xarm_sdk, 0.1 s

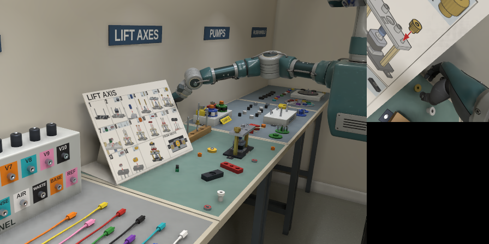R 762 -65 73, -1 0 -100, 99 16 -1, 38, tips 15 20 125, 24 73 125, 6 73 125, -10 40 66, -22 39 59. Base. Camera -11 1234 504, 45 -85 -27, -87 -48 5
arm.set_servo_cartesian([761.5, -64.8, 73.0, -179.3, -0.2, 99.2])
arm.set_gripper_position(336)
arm.move_thumb(15.1, 20.2, 124.8)
arm.move_index(23.9, 73.0, 125.5)
arm.move_middle(6.5, 73.3, 125.2)
arm.move_ring(-10.2, 39.9, 66.0)
arm.move_little(-21.7, 39.4, 59.1)
base.move(0.0, 0.0, 0.0)

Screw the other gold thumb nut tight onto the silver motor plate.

arm.set_servo_cartesian([761.1, -65.0, 42.1, -179.5, 0.0, 99.4])
arm.set_gripper_position(337)
arm.move_thumb(15.2, 20.0, 124.8)
arm.move_ring(-10.2, 39.8, 66.0)
arm.move_little(-21.4, 39.4, 59.1)
base.move(0.0, -0.1, 0.0)
